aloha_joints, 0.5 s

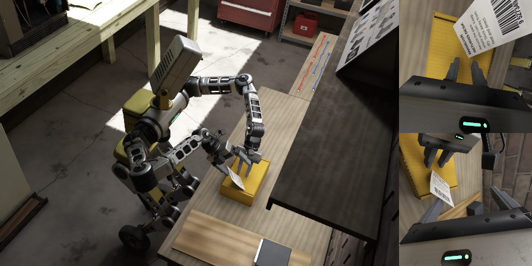R joints 123 49 -99 127 69 -70 -18, 470 -127 202, 75 16 -65, 63 14 76, 110. L joints 107 17 -104 82 -60 62 -32, 479 -44 87, 0 -43 -90, -100 0 0, 28. Torso joints 285. Base. Camera 713 -1108 1347, -28 66 -70, 90 44 5
[1.865, 0.295, -1.807, 1.432, -1.044, 1.081, -0.552, 0.26, 2.140, 0.863, -1.736, 2.219, 1.211, -1.228, -0.308, 1.00, 0.285, 0.000, 0.000, 0.000]

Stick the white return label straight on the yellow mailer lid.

[1.907, 0.314, -1.773, 1.415, -1.009, 1.154, -0.563, 0.46, 2.141, 0.861, -1.736, 2.221, 1.208, -1.232, -0.303, 1.00, 0.285, 0.000, 0.000, 0.000]
